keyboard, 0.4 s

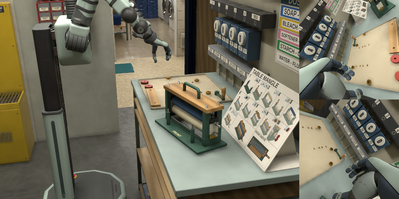R 41 461 1652, 6 100 2, 91 -6 42, 48, tips 12 9 105, 18 71 106, 4 68 106, -10 57 99. L -44 460 2185, 3 100 1, -84 2 54, 30, tips 13 -18 104, 20 -60 105, 6 -61 105, -8 -34 56. Base. Camera 1605, -1 38 93, 100 3 0

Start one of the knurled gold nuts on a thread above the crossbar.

R> z32 thumb 0 -10 -2 index 1 8 -2 middle 1 13 -1 ring 2 -12 -35 L> x1
